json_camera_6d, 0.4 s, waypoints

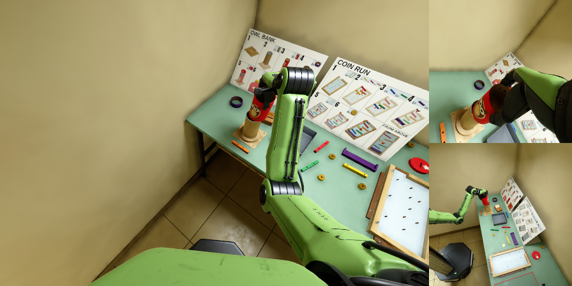R 178 -163 652, 0 40 92, 1 -92 40, 67, tips 15 7 124, 24 89 125, 7 90 125, -10 43 56. Base. Camera 722, 0 -56 -83
{"arm": {"position": [0.178, -0.163, 0.652], "rotation": [-1.000, -0.011, 0.007, 0.013, -0.917, 0.400], "gripper": 0.067, "thumb": [0.015, 0.007, 0.124], "index": [0.024, 0.089, 0.125], "middle": [0.007, 0.090, 0.125], "ring": [-0.010, 0.043, 0.056]}, "base": [0.000, 0.000, 0.000]}

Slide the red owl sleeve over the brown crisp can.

{"arm": {"position": [0.172, -0.164, 0.664], "rotation": [-1.000, -0.009, 0.006, 0.011, -0.919, 0.394], "gripper": 0.053, "thumb": [0.016, 0.023, 0.123], "index": [0.024, 0.079, 0.125], "middle": [0.006, 0.082, 0.124], "ring": [-0.010, 0.043, 0.056]}, "base": [0.000, 0.000, 0.001]}
